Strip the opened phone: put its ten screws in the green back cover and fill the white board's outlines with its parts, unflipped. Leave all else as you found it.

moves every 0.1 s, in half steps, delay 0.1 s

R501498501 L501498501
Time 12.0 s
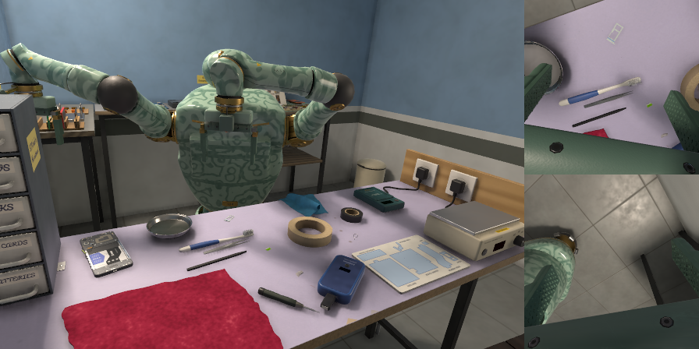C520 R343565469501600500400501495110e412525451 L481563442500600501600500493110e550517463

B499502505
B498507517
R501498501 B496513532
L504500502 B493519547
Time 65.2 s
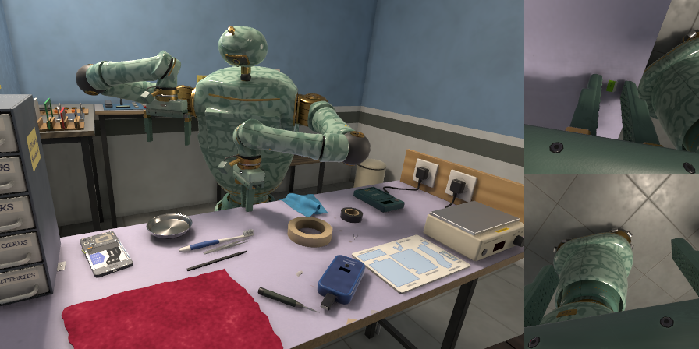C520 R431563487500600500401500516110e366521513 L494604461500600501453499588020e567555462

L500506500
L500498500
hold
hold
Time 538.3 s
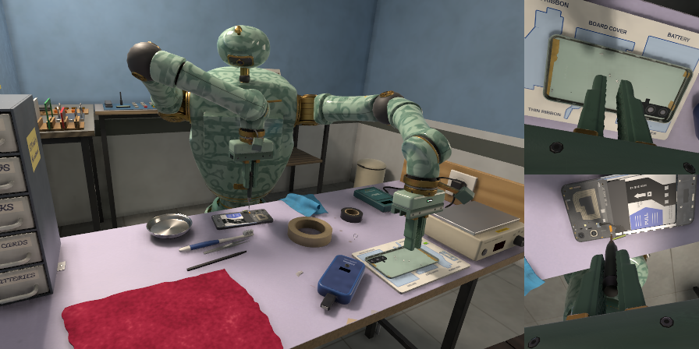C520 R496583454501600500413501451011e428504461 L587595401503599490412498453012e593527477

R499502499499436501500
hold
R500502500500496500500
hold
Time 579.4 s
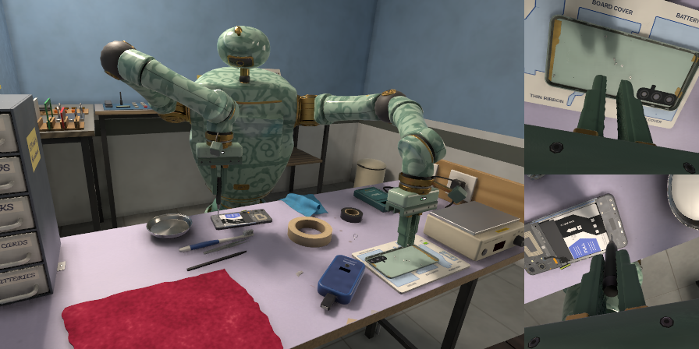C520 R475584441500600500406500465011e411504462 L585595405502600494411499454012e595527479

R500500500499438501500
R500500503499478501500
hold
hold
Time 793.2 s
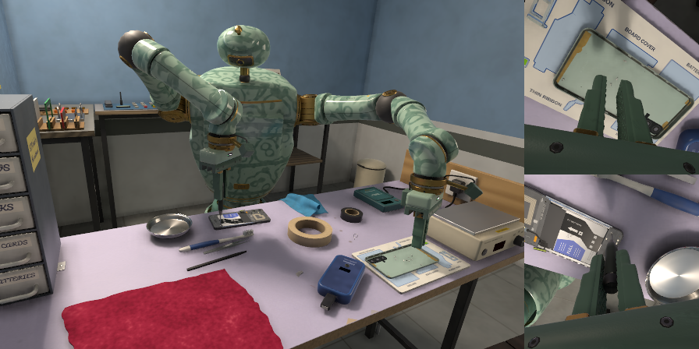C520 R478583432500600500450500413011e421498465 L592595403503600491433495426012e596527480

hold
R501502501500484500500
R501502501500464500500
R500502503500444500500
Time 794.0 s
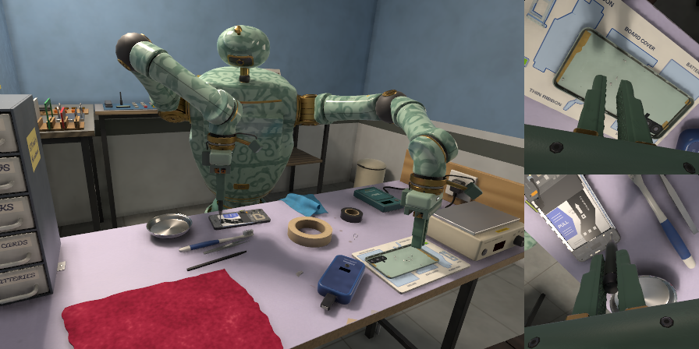C520 R478583432500600500515500401011e420499464 L592595403503600491433495426012e596527480

R501502504501390499500
R500502503503388500500
R500502503501388501500
R500502503501390501500
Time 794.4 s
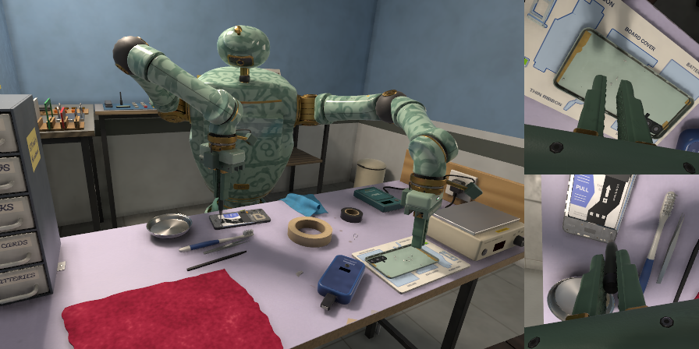C520 R478583432500600500583500445011e419501463 L592595403503600491433495426012e596527480

R500502503503390500500
R497502503503390500500
R497502503503388500500e496504498
R497502503501390501500
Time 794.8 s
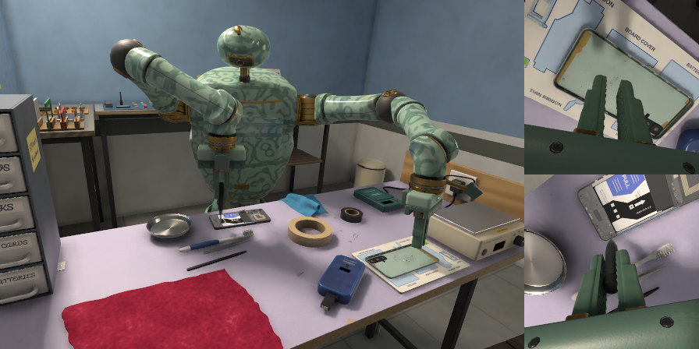C520 R478583432500600500597500524011e417503462 L592595403503600491433495426012e596527480

R500502503501390501500
R499502501501390501500
R499502501501390501500
R499502501501390501500
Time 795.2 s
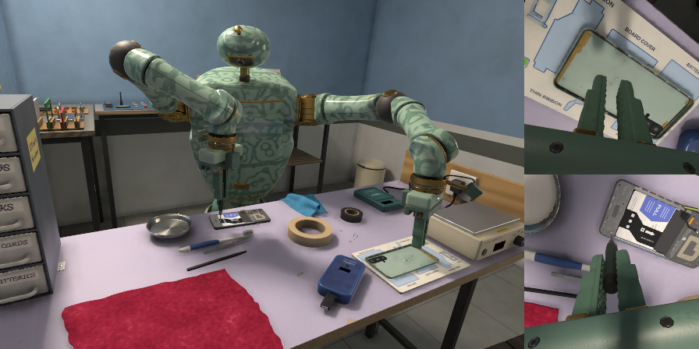C520 R478583432500600500549500587011e416504461 L592595403503600491433495426012e596527480

R499502501501390501500
R497502500501388501500
R497502500501388501500
R497502500501390501500e501502499
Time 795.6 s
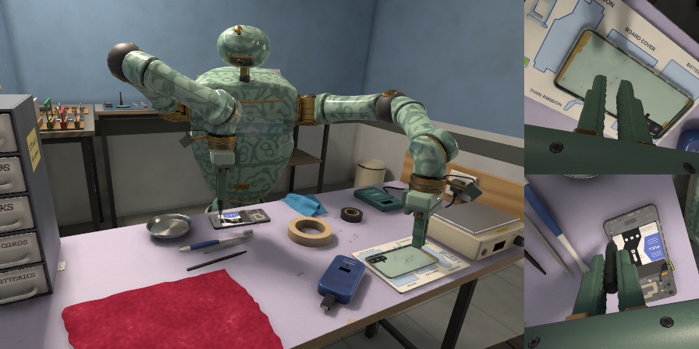C520 R478583432500600500468500595011e415505461 L592595403503600491433495426012e596527480

R500502500500390503500
R500502500499390501500
R499502499500390500500
R499502499501390501500
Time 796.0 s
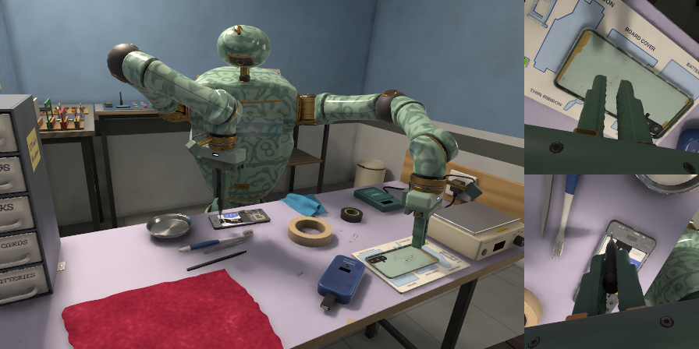C520 R478583432500600500409500541011e415506461 L592595403503600491433495426012e596527480

R500502500501390501500
R500502500499390501500
R500502500500396500500
R500502500500436500500
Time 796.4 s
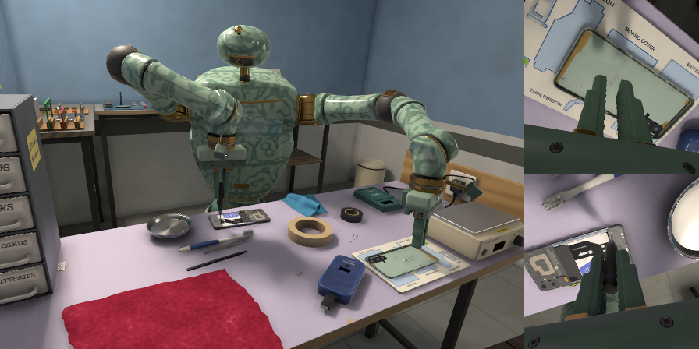C520 R478583432500600500408500461011e415507460 L592595403503600491433495426012e596527480

R500502500500478500500
hold
hold
R500496500
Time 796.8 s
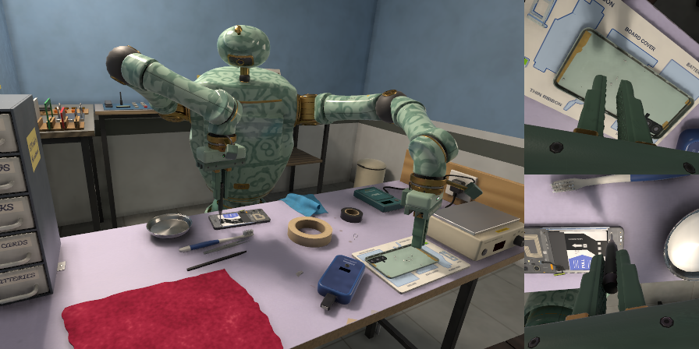C520 R478583432500600500417500444011e415507460 L592595403503600491433495426012e596527480

R500492503
R500490503500512500500
R499490501500532500500e503488506
R499492501499566499500
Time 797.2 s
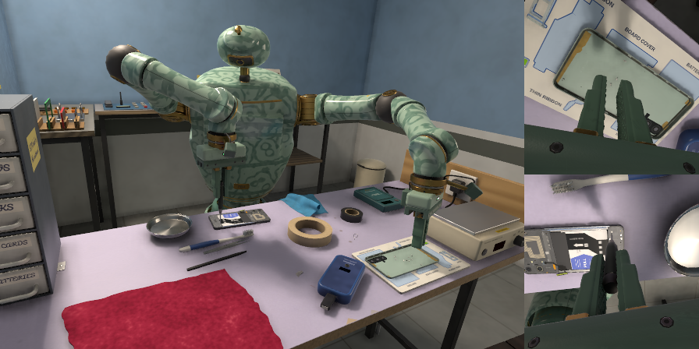C520 R478581432500600501413500450011e415507460 L592595403503600491433495426012e596527480

R499494501499598499500
R500496503499614499500
R500498503499616499500
R500498503499616499500
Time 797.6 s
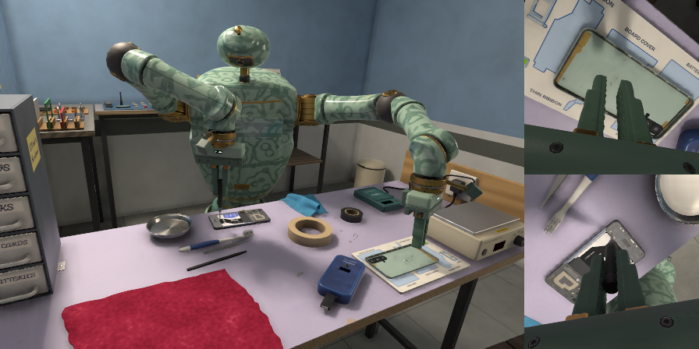C520 R478581432500600500402500521011e415505461 L592595403503600491433495426012e596527480

R499498501499616499500e506492503
R500498500500616500500
R501498501499614499500
R500500503499616499500
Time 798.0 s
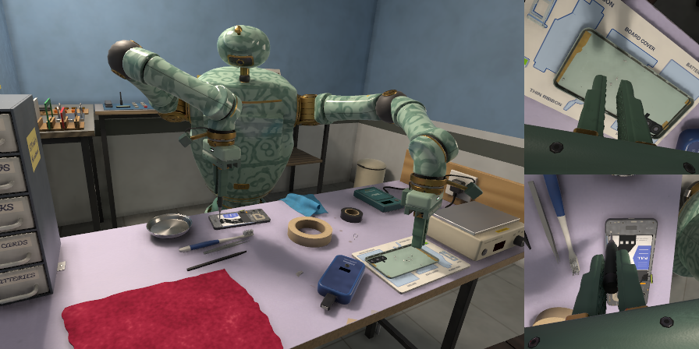C520 R478580432500600500454500589011e416504462 L592595403503600491433495426012e596527480

R499500501499616499500
R500498503499616499500
R500498503499616499500e507490505
R501498501500616500500
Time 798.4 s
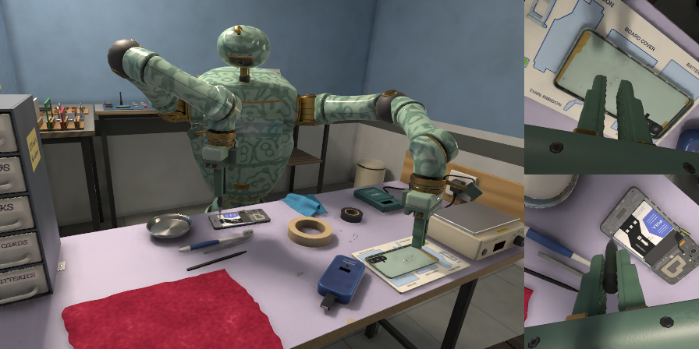C520 R478581432500600500539500592011e415503462 L592595403503600491433495426012e596527480

R500498500500616500500
R500498500497616500500
R500500503497616500500
R500500503499616499500e508488506
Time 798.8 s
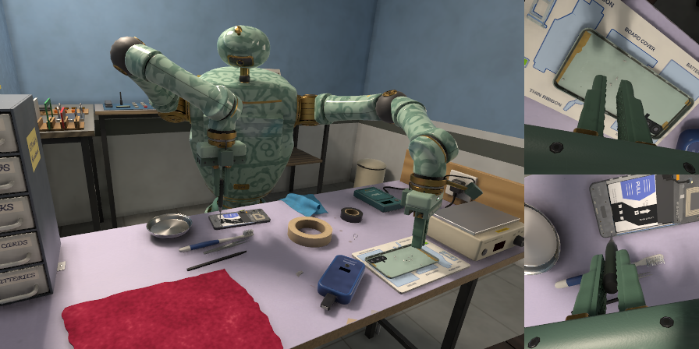C520 R478581432500600500596500529011e417502463 L592595403503600491433495426012e596527480

R500498500499616499500
R500496500499616499500
R500498500499616499500
R500500500499616499500
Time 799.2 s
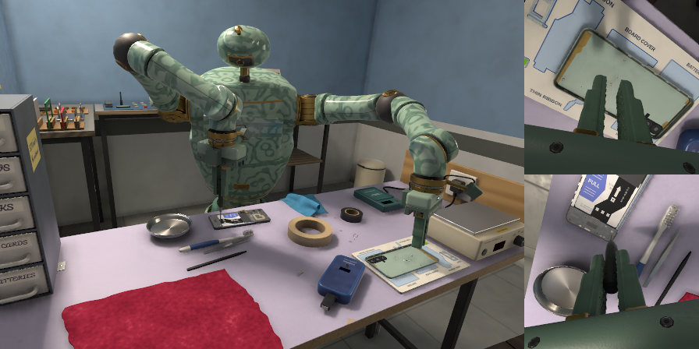C520 R478581432500600500583500445011e418499464 L592595403503600491433495426012e596527480

R499498501500616500500
R499498501500616500500e501498501
R501498501499616499500
R500500500499616499500
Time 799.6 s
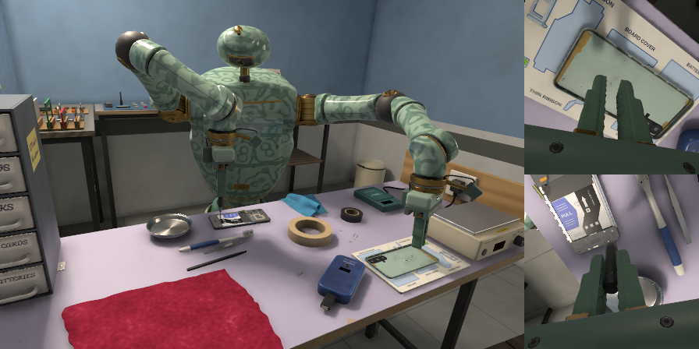C520 R478581432500600500510500401011e420498464 L592595403503600491433495426012e596527480

R499498501499608499500
R499498501499566499500
R499498501500524500500
hold
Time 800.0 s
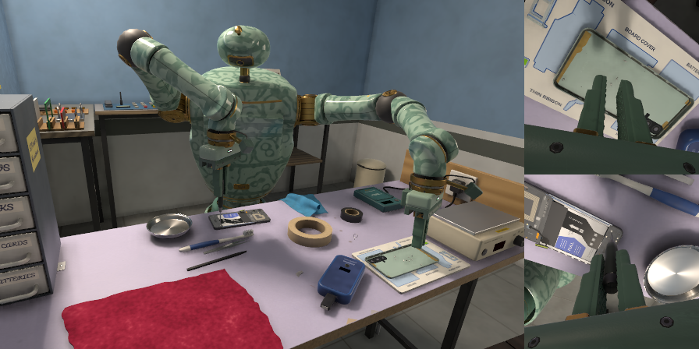C520 R478581432500600500450500413011e420497465 L592595403503600491433495426012e596527480

hold
R501504501
R501510501
R500510500
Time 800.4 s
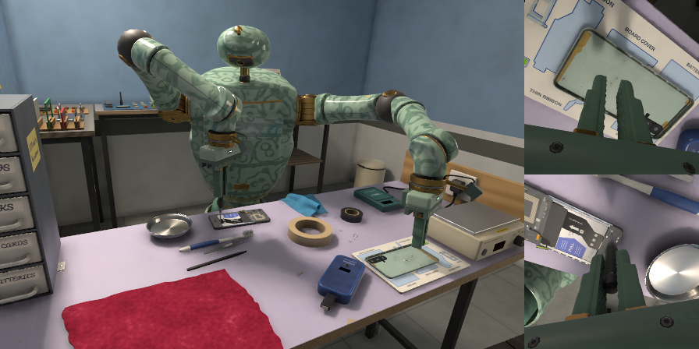C520 R478581432500600500450500414011e421497465 L592595403503600491433495426012e596527480

R499506501
R499502501
hold
hold
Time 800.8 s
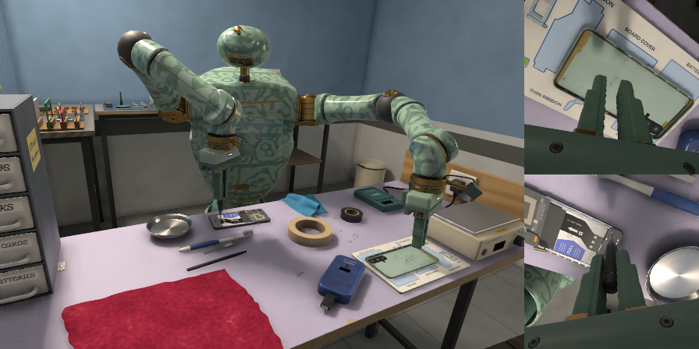C520 R478583432500600500450500414011e421498465 L592595403503600491433495426012e596527480

R500500503500484500500
R500502503500464500500
R500502503500444500500
R500502500500428500500
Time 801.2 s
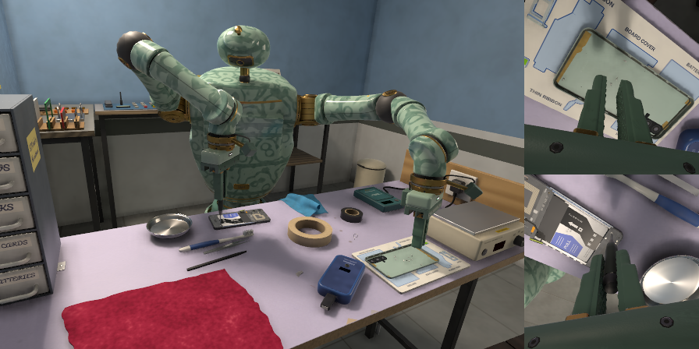C520 R478583432500600500466500406011e421498464 L592595403503600491433495426012e596527480

R501502501501410501500
R501502501501396501500
R500502503500390500500
R500502503501390499500
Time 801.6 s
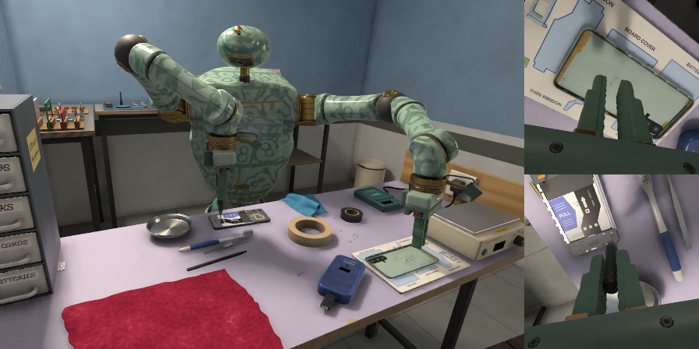C520 R478583432499600500535500406011e419500463 L592595403503600491433495426012e596527480

R500502503503390500500
R500502503501390501500
R500502503501390501500
R500502503501390501500
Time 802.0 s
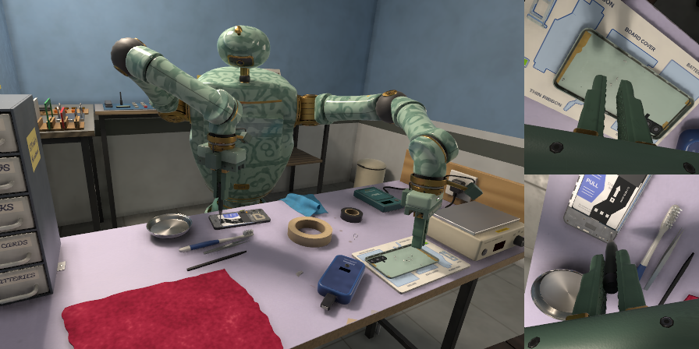C520 R478583432500600499593500463011e417502462 L592595403503600491433495426012e596527480

R500502503503390500500
R500502503503392500500
R500502503501390501500
R499502501501390501500e500500500
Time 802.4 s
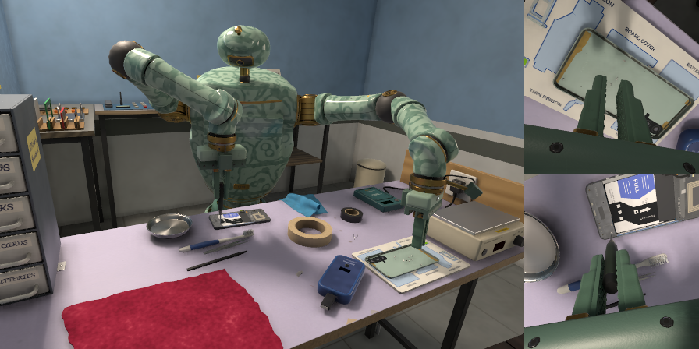C520 R478583432500600499590500543011e416504461 L592595403503600491433495426012e596527480

R499502501501390501500
R499502501501390501500
R499502501501390501500
R499502501501390501500
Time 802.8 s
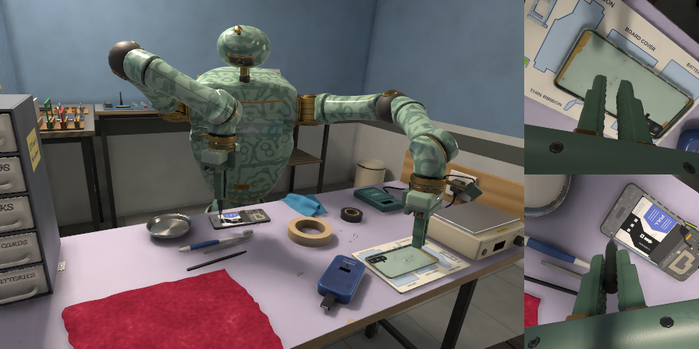C520 R478583432500600499529501596011e416504461 L592595403503600491433495426012e596527480

R499502501501390501500
R497502500501390501500
R497502500501390501500
R499502501500390503500
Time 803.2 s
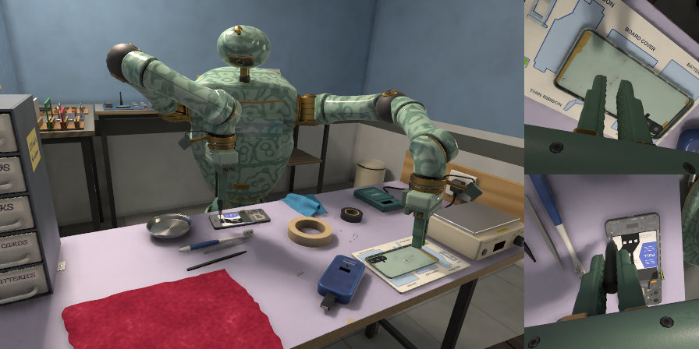C520 R478583432501600500449501586011e415506461 L592595403503600491433495426012e596527480

R500502500500390503500
R499502499500390503500
R499502499501390501500
R499502499501390501500e504496502
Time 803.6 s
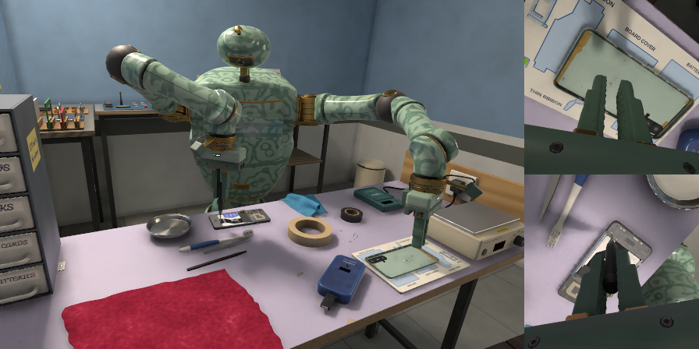C520 R478583432500600500402500521011e415507460 L592595403503600491433495426012e596527480

R500502500500392503500
R500502500499398501500
R500502500500434500500
hold
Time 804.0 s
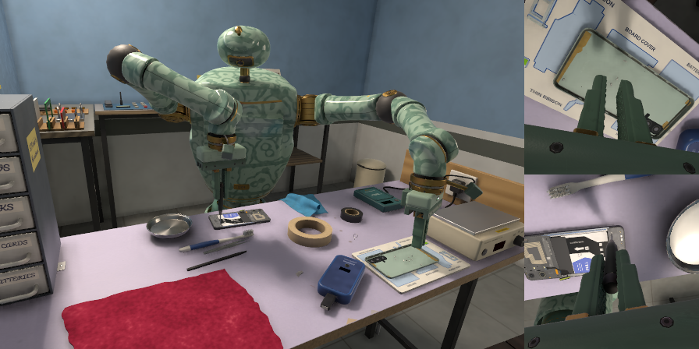C520 R478583432500600500415500448011e415507460 L592595403503600491433495426012e596527480

hold
hold
R499496501
R500492503499502501500
R501490501499512501500
